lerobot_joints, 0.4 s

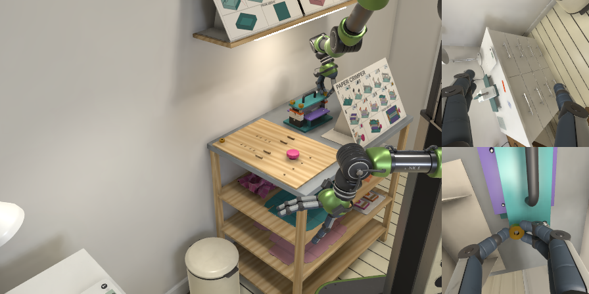R joints 91 36 40 -20 -108 -32, 35 -749 135, 2 -5 -100, 50 -87 5, 14, tips 0 -16 144, 12 15 145, -12 15 145. L joints -5 -26 121 0 -85 0, 416 190 199, 76 -7 -64, -64 6 -76, 126, tips 0 75 145, 12 -74 147, -12 -74 147. Torso joints 838. Base. Camera 676 1037 996, -6 -85 -52, -99 10 -6
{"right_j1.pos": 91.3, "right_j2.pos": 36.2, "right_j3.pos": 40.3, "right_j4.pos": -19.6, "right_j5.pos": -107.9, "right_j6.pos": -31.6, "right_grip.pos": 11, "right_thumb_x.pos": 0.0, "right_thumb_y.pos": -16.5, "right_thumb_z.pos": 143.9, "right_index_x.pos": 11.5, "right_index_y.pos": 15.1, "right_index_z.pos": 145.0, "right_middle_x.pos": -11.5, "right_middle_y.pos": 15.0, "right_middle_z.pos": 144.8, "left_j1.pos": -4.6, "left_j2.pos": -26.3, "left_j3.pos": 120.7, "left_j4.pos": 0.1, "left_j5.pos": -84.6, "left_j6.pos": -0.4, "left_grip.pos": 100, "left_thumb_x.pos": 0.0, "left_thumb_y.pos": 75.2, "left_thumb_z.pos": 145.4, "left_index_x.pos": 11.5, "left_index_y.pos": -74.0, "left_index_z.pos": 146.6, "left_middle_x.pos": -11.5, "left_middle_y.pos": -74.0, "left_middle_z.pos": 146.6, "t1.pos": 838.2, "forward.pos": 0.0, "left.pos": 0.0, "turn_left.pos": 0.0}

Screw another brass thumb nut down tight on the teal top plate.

{"right_j1.pos": 95.2, "right_j2.pos": 39.7, "right_j3.pos": 33.9, "right_j4.pos": 3.5, "right_j5.pos": -110.9, "right_j6.pos": 6.0, "right_grip.pos": 0, "right_thumb_x.pos": 0.0, "right_thumb_y.pos": -4.7, "right_thumb_z.pos": 139.0, "right_index_x.pos": 11.5, "right_index_y.pos": 6.3, "right_index_z.pos": 141.9, "right_middle_x.pos": -11.5, "right_middle_y.pos": 5.3, "right_middle_z.pos": 141.9, "left_j1.pos": -4.5, "left_j2.pos": -26.3, "left_j3.pos": 120.7, "left_j4.pos": 0.1, "left_j5.pos": -84.6, "left_j6.pos": -0.5, "left_grip.pos": 100, "left_thumb_x.pos": 0.0, "left_thumb_y.pos": 75.2, "left_thumb_z.pos": 145.4, "left_index_x.pos": 11.5, "left_index_y.pos": -74.1, "left_index_z.pos": 146.5, "left_middle_x.pos": -11.5, "left_middle_y.pos": -74.1, "left_middle_z.pos": 146.5, "t1.pos": 838.3, "forward.pos": -0.1, "left.pos": -0.2, "turn_left.pos": 0.0}
